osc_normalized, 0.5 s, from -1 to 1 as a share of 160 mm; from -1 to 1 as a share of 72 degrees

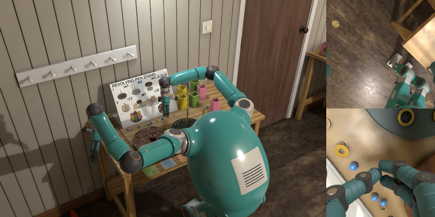R 517 14 870, 0 1 -100, -89 46 0, 0, tips 0 -7 145, 12 5 146, -12 6 146. L 261 548 1009, 0 0 -100, 61 -79 0, 126, tips 0 75 145, 12 -74 147, -12 -74 147. Base. Camera -886 885 1998, 71 -43 -55, -54 -84 -3

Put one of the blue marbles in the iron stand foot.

[0.086, -0.015, -0.018, 0.000, -0.003, -0.005, 1.00, 0.000, 0.014, -0.007, 0.000, 0.000, 0.000, 0.000, -0.010, 0.000, 0.000, 0.000, 0.000, 0.000, 0.000, 0.000, -1.00, 0.000, 0.000, 0.000, 0.000, 0.000, 0.000, 0.000, 0.000, 0.000, 0.000, 0.000, 0.000]
